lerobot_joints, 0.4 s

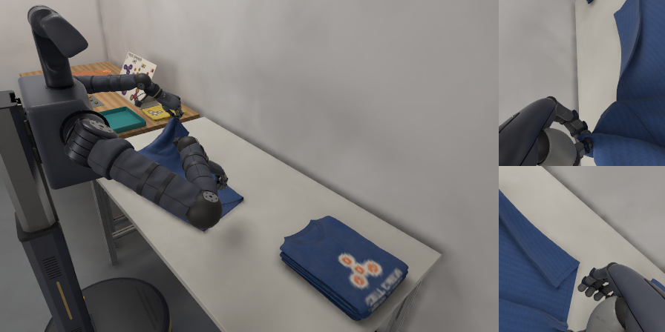R joints 56 51 -75 130 37 -82 69, 439 -147 139, -9 -1 -100, 99 13 -9, 57, tips 15 11 125, 21 83 125, 4 83 125, -12 83 122, -28 85 109. L joints 27 73 -28 118 63 -53 -24, 524 345 215, 38 29 -88, -61 79 0, 0, tips 17 -44 122, 22 -57 125, 8 -53 123, -10 -43 56, -22 -42 51. Torso joints 751. Base. Camera -37 -1074 876, 49 70 -52, 83 -55 5
{"right_j1.pos": 56.0, "right_j2.pos": 50.8, "right_j3.pos": -74.9, "right_j4.pos": 129.5, "right_j5.pos": 36.9, "right_j6.pos": -81.8, "right_j7.pos": 68.7, "right_grip.pos": 59, "right_thumb_x.pos": 15.0, "right_thumb_y.pos": 10.8, "right_thumb_z.pos": 124.6, "right_index_x.pos": 21.1, "right_index_y.pos": 82.7, "right_index_z.pos": 125.4, "right_middle_x.pos": 4.2, "right_middle_y.pos": 82.9, "right_middle_z.pos": 125.5, "right_ring_x.pos": -12.5, "right_ring_y.pos": 83.5, "right_ring_z.pos": 121.9, "right_little_x.pos": -27.9, "right_little_y.pos": 85.4, "right_little_z.pos": 109.1, "left_j1.pos": 26.6, "left_j2.pos": 73.2, "left_j3.pos": -28.3, "left_j4.pos": 117.7, "left_j5.pos": 63.0, "left_j6.pos": -52.8, "left_j7.pos": -23.5, "left_grip.pos": 0, "left_thumb_x.pos": 17.2, "left_thumb_y.pos": -44.2, "left_thumb_z.pos": 122.1, "left_index_x.pos": 22.3, "left_index_y.pos": -57.3, "left_index_z.pos": 125.4, "left_middle_x.pos": 7.9, "left_middle_y.pos": -52.9, "left_middle_z.pos": 123.4, "left_ring_x.pos": -9.9, "left_ring_y.pos": -43.2, "left_ring_z.pos": 56.1, "left_little_x.pos": -21.9, "left_little_y.pos": -42.0, "left_little_z.pos": 51.3, "t1.pos": 750.5, "forward.pos": 0.0, "left.pos": 0.0, "turn_left.pos": 0.0}

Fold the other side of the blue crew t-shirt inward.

{"right_j1.pos": 56.0, "right_j2.pos": 50.8, "right_j3.pos": -74.9, "right_j4.pos": 129.5, "right_j5.pos": 37.0, "right_j6.pos": -81.7, "right_j7.pos": 68.7, "right_grip.pos": 59, "right_thumb_x.pos": 15.2, "right_thumb_y.pos": 10.3, "right_thumb_z.pos": 124.6, "right_index_x.pos": 21.1, "right_index_y.pos": 82.8, "right_index_z.pos": 125.4, "right_middle_x.pos": 3.7, "right_middle_y.pos": 83.2, "right_middle_z.pos": 125.4, "right_ring_x.pos": -12.5, "right_ring_y.pos": 83.7, "right_ring_z.pos": 121.9, "right_little_x.pos": -27.8, "right_little_y.pos": 85.6, "right_little_z.pos": 109.0, "left_j1.pos": 32.1, "left_j2.pos": 66.4, "left_j3.pos": -30.2, "left_j4.pos": 109.9, "left_j5.pos": 63.6, "left_j6.pos": -56.3, "left_j7.pos": -28.3, "left_grip.pos": 0, "left_thumb_x.pos": 19.1, "left_thumb_y.pos": -69.9, "left_thumb_z.pos": 108.5, "left_index_x.pos": 19.9, "left_index_y.pos": -39.9, "left_index_z.pos": 117.9, "left_middle_x.pos": 5.3, "left_middle_y.pos": -41.2, "left_middle_z.pos": 117.1, "left_ring_x.pos": -10.2, "left_ring_y.pos": -42.7, "left_ring_z.pos": 55.6, "left_little_x.pos": -21.4, "left_little_y.pos": -41.3, "left_little_z.pos": 51.5, "t1.pos": 750.5, "forward.pos": 0.1, "left.pos": 0.0, "turn_left.pos": 0.0}
